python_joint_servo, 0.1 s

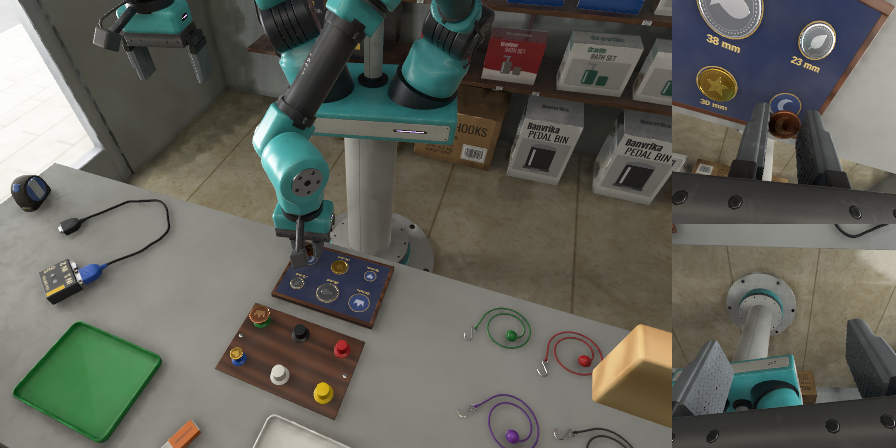R joints -13 11 114 -22 62 25, 494 -270 316, 0 0 -100, 0 -100 0, 94. L joints -27 55 97 -28 41 50, 624 -35 48, 0 1 -100, -1 -100 -1, 25. Camera 1085 135 641, -65 -16 -74, -19 98 -5
right.servo_j([-0.231, 0.189, 1.982, -0.387, 1.086, 0.433])
right.gripper.move(0.094)
left.servo_j([-0.474, 0.963, 1.687, -0.484, 0.723, 0.869])
left.gripper.move(0.025)

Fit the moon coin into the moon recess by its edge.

left.servo_j([-0.470, 0.973, 1.689, -0.493, 0.712, 0.876])
left.gripper.move(0.021)
